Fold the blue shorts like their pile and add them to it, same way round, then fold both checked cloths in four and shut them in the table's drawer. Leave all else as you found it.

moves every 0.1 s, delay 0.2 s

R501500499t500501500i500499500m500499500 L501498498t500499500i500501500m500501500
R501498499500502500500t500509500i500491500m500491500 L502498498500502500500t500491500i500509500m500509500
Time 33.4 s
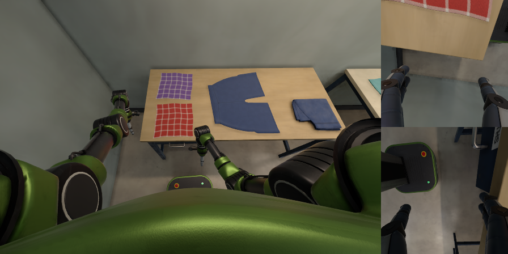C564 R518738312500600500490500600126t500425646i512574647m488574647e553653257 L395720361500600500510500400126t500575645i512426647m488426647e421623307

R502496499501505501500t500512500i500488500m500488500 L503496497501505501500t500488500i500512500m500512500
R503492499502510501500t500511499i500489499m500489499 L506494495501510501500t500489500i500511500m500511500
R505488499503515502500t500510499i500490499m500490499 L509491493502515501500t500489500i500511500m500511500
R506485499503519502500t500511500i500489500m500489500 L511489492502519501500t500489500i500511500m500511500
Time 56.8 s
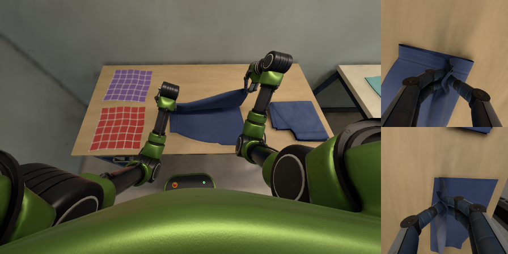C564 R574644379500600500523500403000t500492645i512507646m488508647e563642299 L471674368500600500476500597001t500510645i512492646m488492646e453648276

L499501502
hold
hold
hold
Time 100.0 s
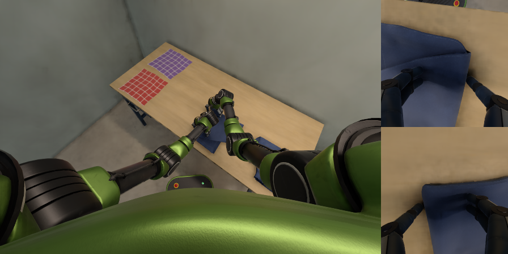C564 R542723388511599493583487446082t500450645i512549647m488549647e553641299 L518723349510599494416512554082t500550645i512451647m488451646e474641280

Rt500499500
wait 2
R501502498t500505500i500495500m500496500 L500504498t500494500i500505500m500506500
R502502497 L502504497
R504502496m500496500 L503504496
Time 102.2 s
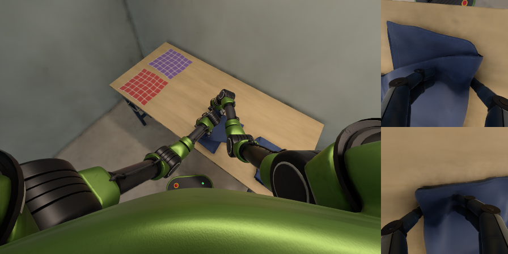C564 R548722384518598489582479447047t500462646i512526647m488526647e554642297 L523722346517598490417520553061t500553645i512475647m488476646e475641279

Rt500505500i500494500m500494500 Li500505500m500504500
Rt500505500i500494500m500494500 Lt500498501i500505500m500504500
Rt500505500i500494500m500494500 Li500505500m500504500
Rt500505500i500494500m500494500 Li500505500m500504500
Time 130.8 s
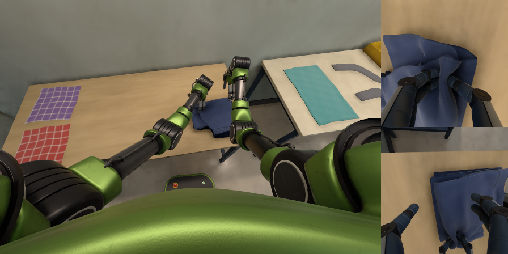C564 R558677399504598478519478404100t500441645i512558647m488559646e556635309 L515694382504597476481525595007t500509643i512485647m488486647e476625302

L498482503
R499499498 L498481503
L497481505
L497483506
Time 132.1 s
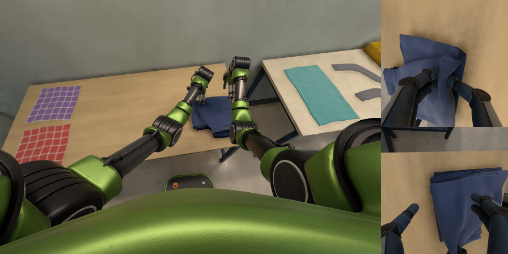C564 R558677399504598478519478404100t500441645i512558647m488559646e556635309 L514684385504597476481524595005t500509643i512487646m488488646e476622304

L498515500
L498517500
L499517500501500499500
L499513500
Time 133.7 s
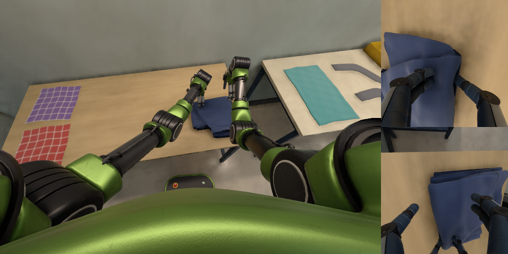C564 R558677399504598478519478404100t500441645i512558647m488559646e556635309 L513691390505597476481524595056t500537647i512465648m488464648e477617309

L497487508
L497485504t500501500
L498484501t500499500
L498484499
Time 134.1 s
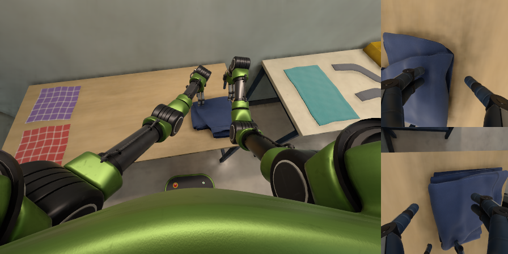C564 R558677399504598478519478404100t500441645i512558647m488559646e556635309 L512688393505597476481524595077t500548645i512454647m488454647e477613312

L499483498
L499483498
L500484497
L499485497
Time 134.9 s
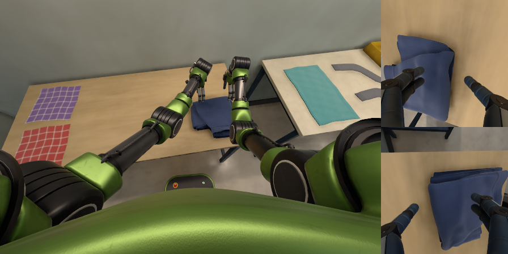C564 R558677399504598478519478404100t500441645i512558647m488559646e556635309 L512678393505597476481524595076t500547645i512454647m488454647e476616310

L499497498
hold
hold
R502499492t500505500i500497499m500494500 L499499492501501500500t500495500i500504500m500504500
R506499483502501500500t500513500i500489499m500486500 L500499484503501500500t500488500i500512500m500512500
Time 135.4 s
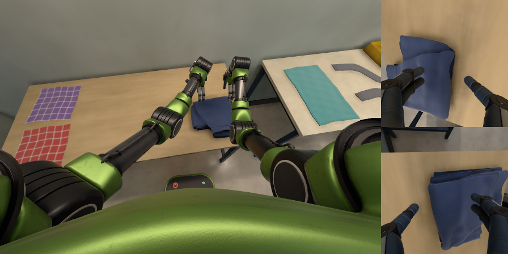C564 R558677399504598478519478404100t500441645i512558647m488559646e556635309 L512677393505597476481524595076t500547645i512454647m488454647e476616310

R512499471504501500500t500513501i500488500m500487501 L501499472504502500500t500488500i500512500m500512500
R516499461505502501500t500513500i500487500m500487500 L501499462506503500500t500488500i500512500m500512500
R519499455506502501500t500512500i500487500m500487500 L501500456506504501500t500499500i500501500m500501500
R520499453506502501500t500511500i500488500m500488500 L501500455507504501500t500495499i500504499m500504499
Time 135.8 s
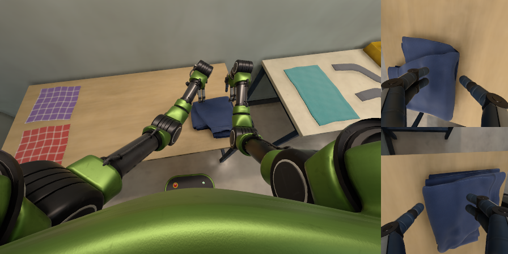C564 R562677391504598482518482403074t500455646i512546646m488545647e557640299 L513677385504598481483520597052t500534645i512466647m488466647e475626301

R520500453506502501500t500512500i500488500m500488500 L501501455506504501500t500497500i500504500m500504500
R520500454506502501500t500507500i500493500m500494500 L501501456506504501500t500495500i500505500m500505500
R520500454505502501500t500507499i500495500m500495500 L502501456506504501500i500504500m500505500
R520500453505502500500t500503500 L502500456506504501500t500495499i500504499m500504499
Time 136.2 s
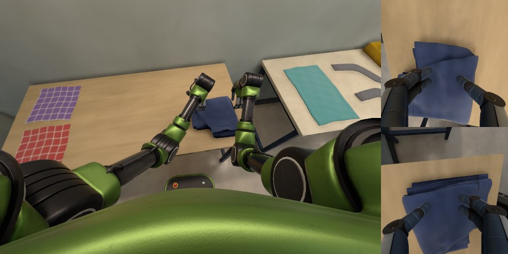C564 R570677375502599490516490402047t500468646i512532646m488531646e559648283 L514677370502599489488511599043t500530645i512470647m488470647e471638287

R520500453505502501500t500504499i500498500 L502501455506504501500t500499500i500502500m500502500
R519500455506502501500t500512497i500490498m500491498 L501501456506503501500t500495499i500504499m500504499
R515500463505501501500t500502500i500498500m500498500 L501501465505503500500t500501501i500500501m500500501
R510500474503501500500t500508498i500493499m500493499 L500500476504502500500
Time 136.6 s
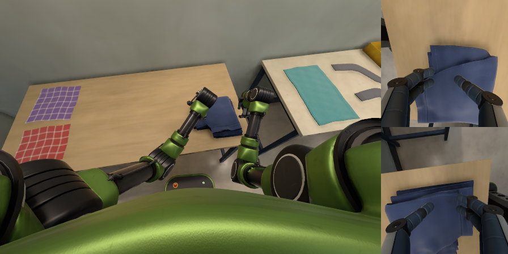C564 R577677360500600497513497401036t500475644i512528646m488527646e558652266 L515677356500600497492503600036t500527645i512474646m488474646e467645273

R505499486t500494502i500502501m500502501 L500500487
hold
hold
hold
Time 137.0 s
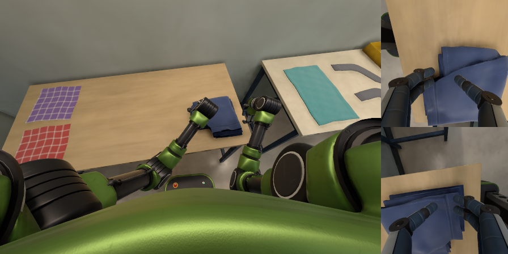C564 R580677354500600500512500401034t500474645i512526646m488525646e556652260 L516678350500600500494500600038t500528646i512473647m488473647e464647268

Rm500501500
hold
B500502500
B499506500
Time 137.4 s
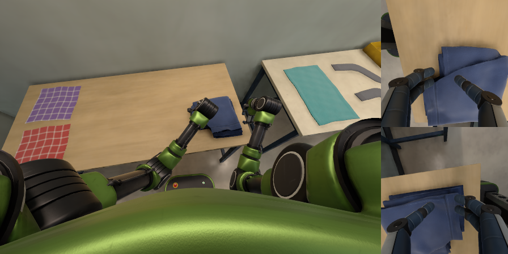C564 R580677353500600500512500401038t500472646i512527646m488527647e556652260 L516678350500600500494500600038t500528646i512473647m488473647e464647268

B498511500
B498515501
B498520502
R498499499 B497524502
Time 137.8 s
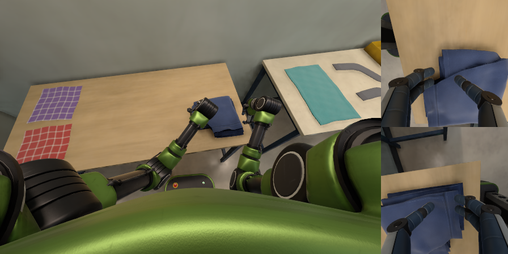C564 R580678353500600499512499401038t500472646i512527646m488527647e555652260 L515678349500600500494500600038t500528646i512473647m488473647e463647267

B496528502
B495532502
B495536503
B495540503
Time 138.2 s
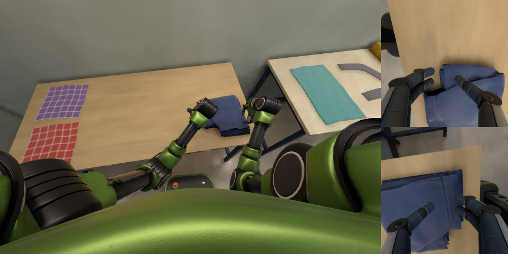C564 R580678353500600499512499401038t500472646i512527646m488527647e556652260 L515678349500600500494500600038t500528646i512473647m488473647e464647267

L498499499 B494544503
B493547503
B493550504
B493554504
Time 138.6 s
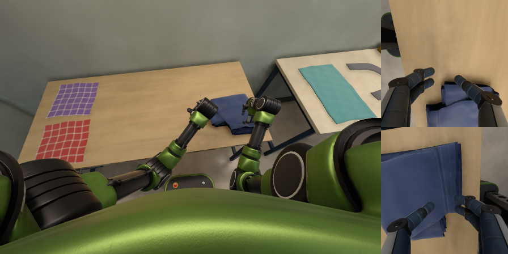C564 R580678353500600499512499401038t500472646i512527646m488527647e556652260 L515678349500600500494500600038t500528646i512473647m488473647e464647267

B492557504
B492560505
B492562505
B491564505
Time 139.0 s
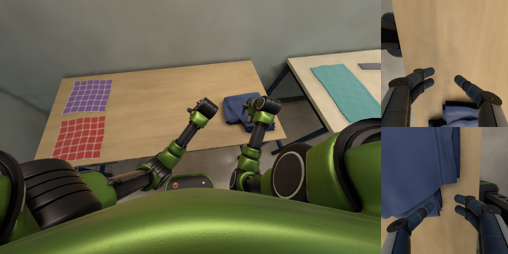C564 R580678353500600499512499401038t500472646i512527646m488527647e556652260 L515678349500600500494500600038t500528646i512473647m488473647e464647267

B490566505
B490569505
B491571505
B490572506
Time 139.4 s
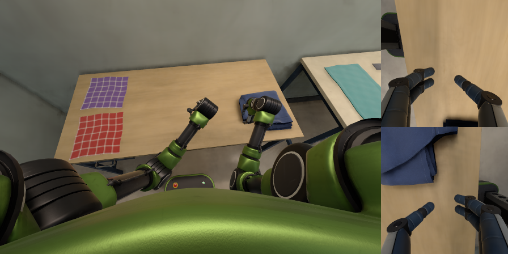C564 R580678353500600499512499401038t500472646i512527646m488527647e556652260 L515678349500600500494500600038t500528646i512473647m488473647e464647267

B490572506
B490573505
B490574505
B489575506
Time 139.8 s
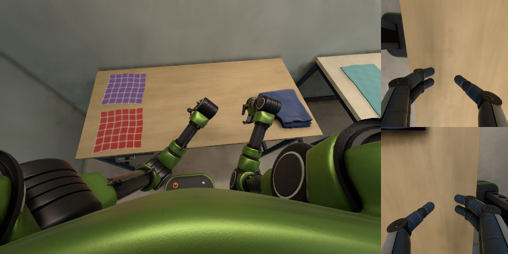C564 R580678354500600499512499401038t500472646i512527646m488527647e560652261 L515678350500600500494500600038t500528646i512473647m488473647e468647268

B489575506
B490574506
B490574505
B490573505
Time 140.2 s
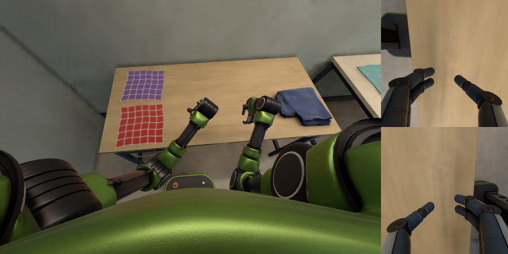C564 R580677354500600500512500401038t500472646i512527646m488527647e557652260 L516678350500600500494500600038t500528646i512473647m488473647e464647268

B490572505
B490571506
B490570506
B491568505
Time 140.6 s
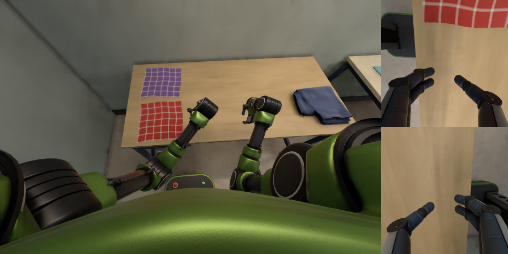C564 R580678354500600499512499401038t500472646i512527646m488527647e556652260 L515678350500600500494500600038t500528646i512473647m488473647e464647268

B491566505
B491564505
B491561505
B492558504
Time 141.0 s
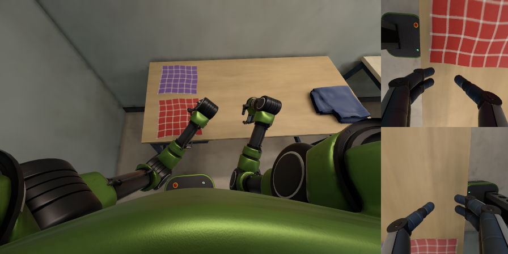C564 R580678354500600499512499401038t500472646i512527646m488527647e557652260 L516678350500600500494500600038t500528646i512473647m488473647e465647268

B493555504
B493553504
B493549504
B494546503
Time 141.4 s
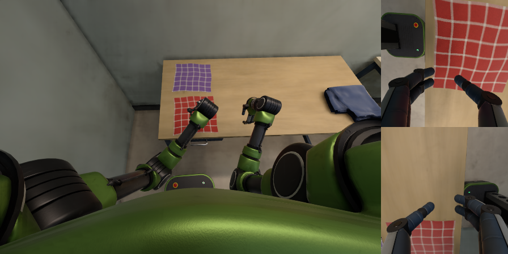C564 R580678354500600499512499401038t500472646i512527646m488527647e557652260 L516678350500600500494500600038t500528646i512473647m488473647e464647268

B494542503
B495538503
B495534503
B496531502
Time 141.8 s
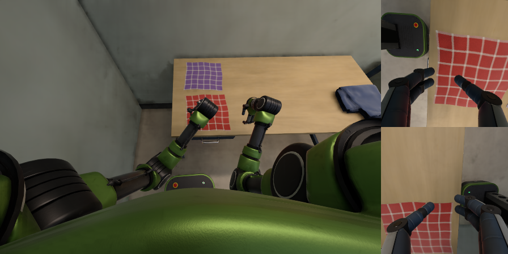C564 R581677354500600499512499401038t500472646i512527646m488527647e557652260 L516678350500600500494500600038t500528646i512473647m488473647e465647268

B496527502
B497522502
B498517501
B499513501
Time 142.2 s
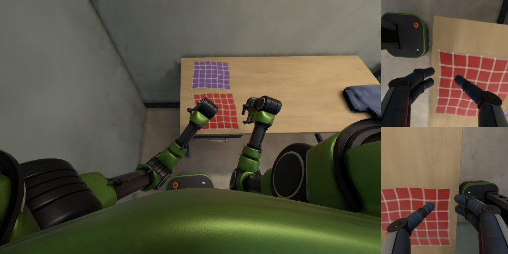C564 R581677354500600499512499401038t500472646i512527646m488527647e557652260 L516678350500600500494500600038t500528646i512473647m488473647e465647268

B499509501
B499505500
hold
hold
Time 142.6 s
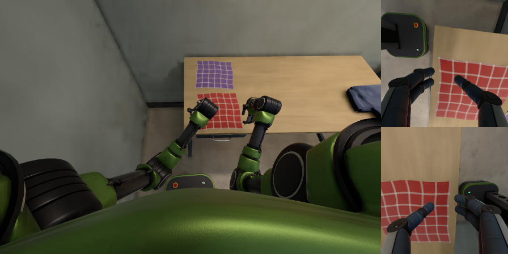C564 R581678354500600499512499401038t500472646i512527646m488527647e557652260 L516678350500600500494500600038t500528646i512473647m488473647e465647268

hold
hold
hold
L499500499
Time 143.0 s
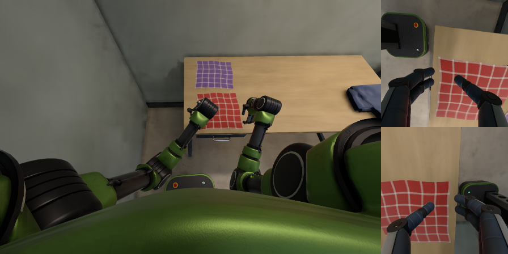C564 R580678354500600499512499401038t500472646i512527646m488527647e556652260 L515678350500600500494500600038t500528646i512473647m488473647e464647268

R499503499 L499503500
R499508500 L500508501
R498515502 L500514502500499500500
R498520503500501500500 L501519503500498500500
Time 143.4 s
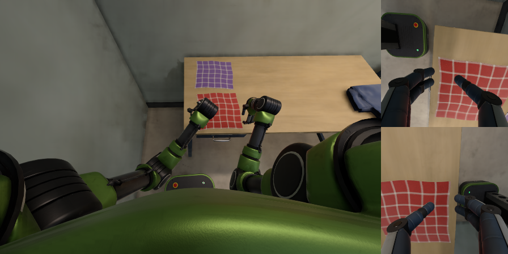C564 R580679354500600499512499401038t500472646i512527646m488527647e556653260 L516679350500600500494500600038t500528646i512473647m488473647e464647268

R498524504 L501523504500498500500
R498525503 L501524504500498500500
R498525503501501500500 L501525504500498500500
R498525502 L500525503500498500500
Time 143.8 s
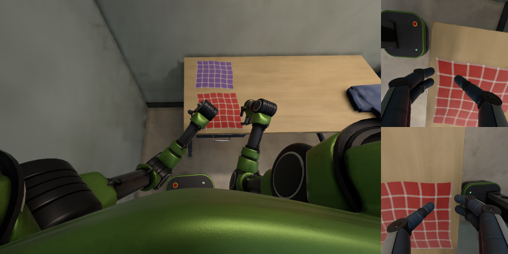C564 R580687355500600499512499401038t500472646i512527646m488527647e556653259 L516687351500600500492500600038t500528646i512473647m488473647e464647268

R498525501501502500500 L500525502501498500500
R498525500 L500525501501498499500
R499525499 L500525500
R499524499 L499525499
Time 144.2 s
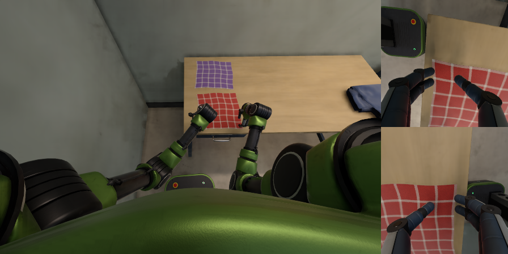C564 R579696356500600500510500400038t500472646i512527646m488527647e555653257 L516696353500600500489500599038t500528646i512473647m488473647e464647268

R499519499 L499520499500500500500
R499513499 L499514499
R499507499
hold
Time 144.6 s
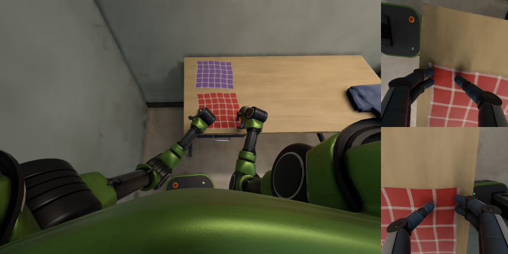C564 R579703356500600500510500400038t500472646i512527646m488527647e555653256 L516703353500600500489500599038t500528646i512473647m488473647e464647268

hold
L499500499
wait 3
R500500499
L499501500
Li500500499m500500499
Rt500500499
Lt500501500
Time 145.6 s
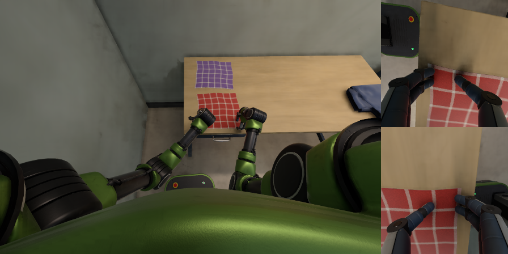C564 R580704356500600500510500400038t500472646i512527646m488527646e555653257 L517704353500600500489500599037t500527645i512473646m488473646e464647268

Ri500500501
hold
Rt500500501 L499501499t500502500i500500501m500500501
R499501499 L499502499
L499504499
hold
R500502499
hold
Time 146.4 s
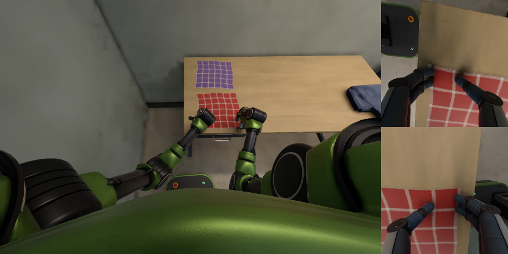C564 R580704357500600500510500400038t500472646i512527647m488527646e555653257 L517704354500600500489500599038t500528645i512473647m488473646e464647269

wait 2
Rt500506500i500494500m500495500 Lt500496500i500505500m500505500
hold
Rt500506500 Li500505500
R499501499t500506500i500495500m500495500 Lt500496500i500505500m500505500
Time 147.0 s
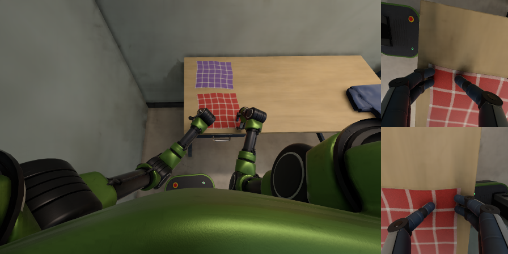C564 R580704357500600500510500400033t500474646i512525647m488525646e555653257 L517704354500600500489500599035t500527645i512475647m488475646e465647269

Rt500506500i500495500 Li500505500
Rt500506500i500495500m500495500 Lt500496500m500504500
Rt500506500i500495500m500495500 Li500504500m500504500
R500502499t500506500i500495500m500495500 Lt500497501i500504501m500504501
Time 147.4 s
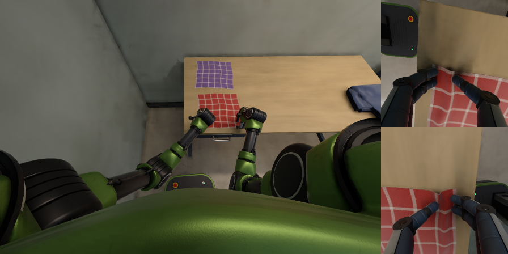C564 R579704357500600500510500400020t500482646i512518647m488519646e555653257 L517704354500600500489500599025t500522645i512481646m488480646e464647269

Rt500506500i500495500m500495500 Lt500497501m500504501
Rt500506500i500495500m500495500 Lt500496500i500504500m500504500
Rt500505500i500495500m500495500 Lt500495500i500506500m500505500
R500501498t500505500i500495500m500495500 Lt500495500m500506500
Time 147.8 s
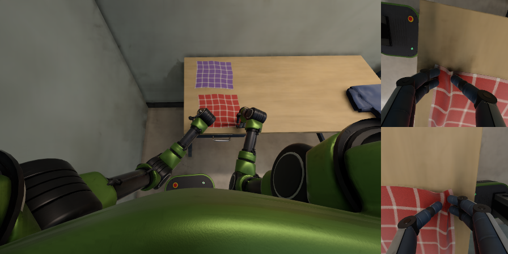C564 R580704357500600501510501400007t500489646i512512646m488514647e555653257 L517704354500600500489500599018t500519645i512484647m488484647e465647269

Rt500505500i500495500m500495500 Lt500496500i500505500
Rt500506500i500495500m500494500 Lt500496500i500505500m500505500
Rt500501499i500494499m500493499 Lt500496500i500505500m500505500
Ri500493499m500492499 Lt500496500i500505500m500505500
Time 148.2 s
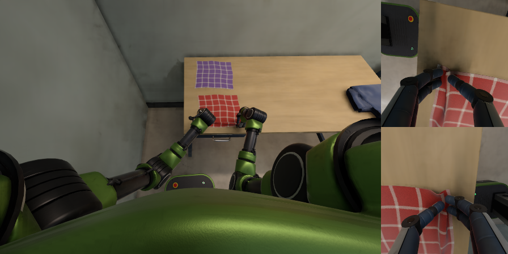C564 R580704357500600501510501400001t500492647i512509647m488511648e555653257 L517704354500600500489500599007t500514645i512490646m488490646e464647269

Ri500493499m500497499 Lt500496500i500505500m500505500
Ri500493499 Lt500498500i500505500m500505500
Rt500505498i500497498m500496498 Lt500501500i500506500m500506500
Rt500509496i500495497m500493497 Li500506500m500506500
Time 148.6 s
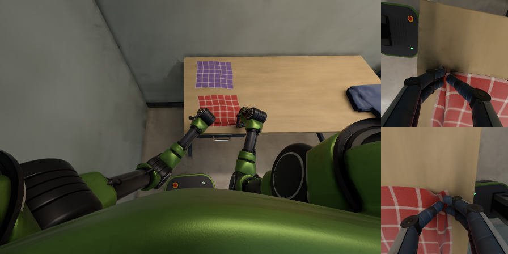C564 R580704357500600500510500400000t500490646i512505648m488509647e555653257 L517704354500600500489500599001t500512646i512494647m488494647e464647269

Rt500514494i500491495m500489495 Lt500495498i500504498m500503498
Rt500520490i500486493m500484493 Lt500488496i500508496m500507496
Rt500518491i500486493 Lt500481492i500512493m500512493
Lt500479490i500514492m500514493
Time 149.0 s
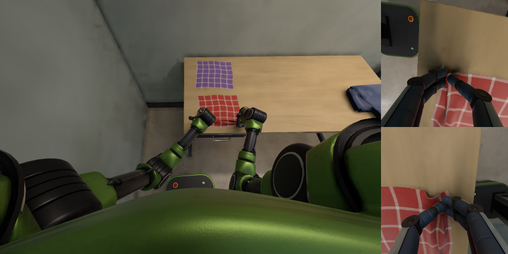C564 R580704357500600500510500400000t500496644i512503646m488503645e555653257 L517704354500600500489500599000t500512645i512497647m488497646e464647269

R499500499
Lt500482491
Li500513494
hold
R500499499 L498502498
R500493499 L498496498
R500485500500500499500 L498488498499501500500
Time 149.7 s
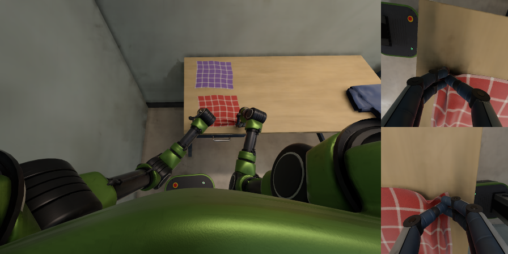C564 R579704356500600500510500400000t500497643i512502645m488503645e555653257 L517704354500600500489500599000t500509644i512498646m488498645e464647268

R500472501 L498474500500502500500m500512494
R499461502 L499462502500503500500
R499455503m500489494 L499456503
R499454504 L499454504
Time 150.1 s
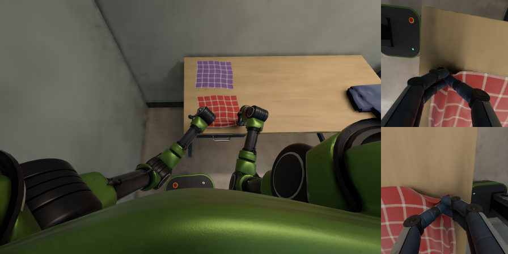C564 R579696357500600500510500400000t500498643i512502645m488503645e555653257 L516697353500600500491500600000t500509644i512499645m488498645e464647268

R499454505 L499454505
R499454506m500489495 L499454505
R499454505 L499454505
R498453504 L498454504
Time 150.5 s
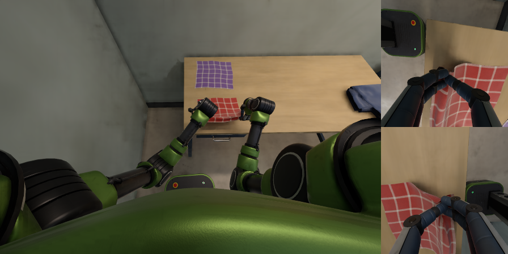C564 R579682358500600500510500400000t500498643i512502645m488502645e556652261 L516683355500600500492500600000t500509644i512499645m488498645e465646270

R498453502 L498453502
R499453500 L499453500
R499453499 L499453499
R499453497 L500454498
